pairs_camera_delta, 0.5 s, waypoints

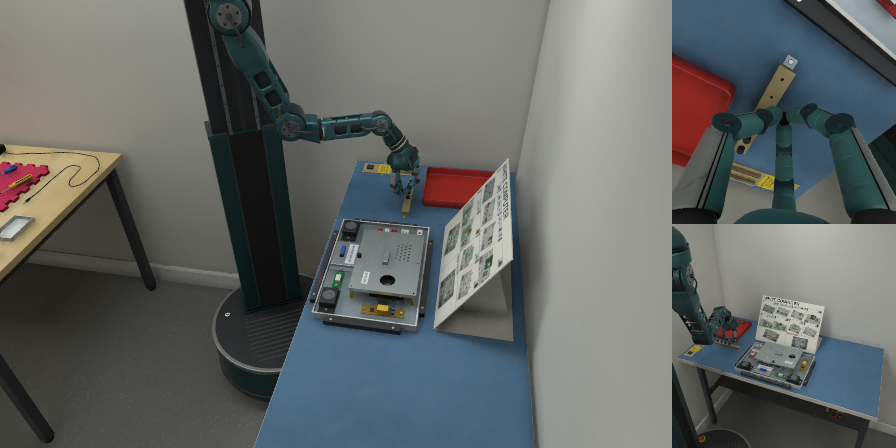R 211 -110 1696, 5 78 62, -98 -9 19, 8, tips 0 -11 152, 10 6 152, -12 7 151. Base. Camera 1043, -5 -79 -62

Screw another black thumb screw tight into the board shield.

position x=-58 y=-9 z=-24 rotation rx=-0.2 ry=-1.4 rz=-0.9 grip=-8 thumb thumb_x=+0 thumb_y=+7 thumb_z=-3 index index_x=-10 index_y=-6 index_z=-6 middle middle_x=+9 middle_y=-5 middle_z=-5 | base forward=+0 left=+0 turn_left=+0.0
